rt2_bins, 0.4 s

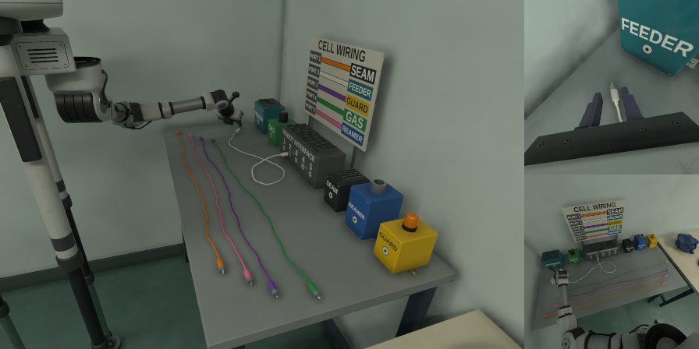R 888 360 49, 57 44 -70, 61 -79 0, 34. Base. Camera 190 -971 583, 48 74 -48, 85 -53 3

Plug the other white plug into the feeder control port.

0 132 131 107 128 128 128 176 128 128 128
